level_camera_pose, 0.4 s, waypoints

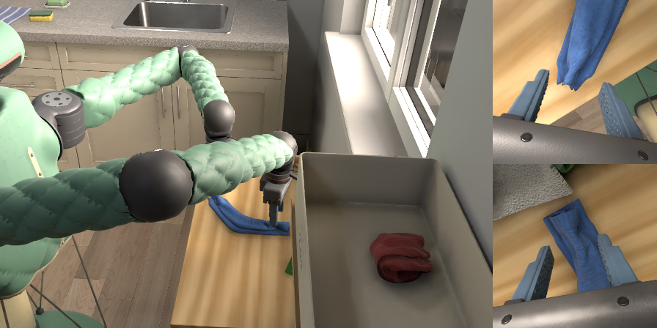R 104 875 1053, 3 100 0, -32 1 -95, 50. L -55 855 1165, 1 100 -5, -78 -2 -62, 56. Camera 933, 1 56 83, 100 -3 0
R526719513503600500468501405050 L486714541501600495422498438056

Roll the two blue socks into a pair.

R528718513502600500443501418050 L487707548504599488438493422056
